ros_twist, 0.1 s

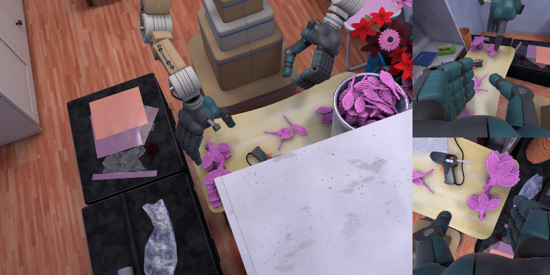R 630 -316 127, 25 8 -96, 33 -94 1, 144, tips 0 -87 180, 43 83 183, 14 83 183, -14 83 183, -43 83 183. L 574 10 228, 40 -75 -53, -91 -39 -15, 35, tips 0 33 180, 43 -29 183, 14 -29 183, -14 -29 183, -43 -29 183. Camera 1176 -348 1286, -43 2 -90, 31 94 -13

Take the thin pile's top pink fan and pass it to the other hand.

right_twist: {linear: {x: 0.005, y: 0.001, z: -0.079}, angular: {x: 0.00, y: 0.00, z: 0.00}}
right_gripper: {position: 0.144}
right_thumb: {thumb_x: 0.000, thumb_y: 0.000, thumb_z: 0.000}
right_index: {index_x: 0.000, index_y: 0.000, index_z: 0.000}
right_middle: {middle_x: 0.000, middle_y: 0.000, middle_z: 0.000}
right_ring: {ring_x: 0.000, ring_y: 0.000, ring_z: 0.000}
right_little: {little_x: 0.000, little_y: 0.000, little_z: 0.000}
left_twist: {linear: {x: -0.007, y: 0.000, z: -0.081}, angular: {x: 0.00, y: 0.00, z: 0.00}}
left_gripper: {position: 0.036}
left_thumb: {thumb_x: 0.000, thumb_y: 0.000, thumb_z: 0.000}
left_index: {index_x: 0.000, index_y: 0.000, index_z: 0.000}
left_middle: {middle_x: 0.000, middle_y: 0.000, middle_z: 0.000}
left_ring: {ring_x: 0.000, ring_y: 0.000, ring_z: 0.000}
left_little: {little_x: 0.000, little_y: 0.000, little_z: 0.000}
